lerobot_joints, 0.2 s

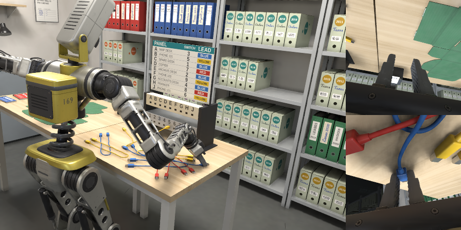R joints -14 48 1 111 17 -71 58, 398 -458 19, 45 -36 -82, 62 78 0, 15. L joints 69 101 -78 129 76 -53 24, 379 379 185, 49 -9 -87, 18 98 0, 29. Torso joints 442. Base. Camera -805 -940 647, 84 46 -30, 50 -86 7
{"right_j1.pos": -13.7, "right_j2.pos": 47.6, "right_j3.pos": 1.1, "right_j4.pos": 111.0, "right_j5.pos": 17.1, "right_j6.pos": -71.1, "right_j7.pos": 57.7, "right_grip.pos": 13, "left_j1.pos": 68.5, "left_j2.pos": 100.5, "left_j3.pos": -77.5, "left_j4.pos": 129.1, "left_j5.pos": 75.7, "left_j6.pos": -52.8, "left_j7.pos": 23.8, "left_grip.pos": 26, "t1.pos": 442.0, "forward.pos": 0.0, "left.pos": 0.0, "turn_left.pos": 0.0}

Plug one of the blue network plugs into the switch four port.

{"right_j1.pos": -13.7, "right_j2.pos": 47.6, "right_j3.pos": 1.1, "right_j4.pos": 110.9, "right_j5.pos": 17.2, "right_j6.pos": -71.0, "right_j7.pos": 57.7, "right_grip.pos": 23, "left_j1.pos": 68.5, "left_j2.pos": 100.5, "left_j3.pos": -77.5, "left_j4.pos": 129.1, "left_j5.pos": 75.7, "left_j6.pos": -52.8, "left_j7.pos": 23.8, "left_grip.pos": 26, "t1.pos": 441.9, "forward.pos": 0.0, "left.pos": 0.0, "turn_left.pos": 0.0}
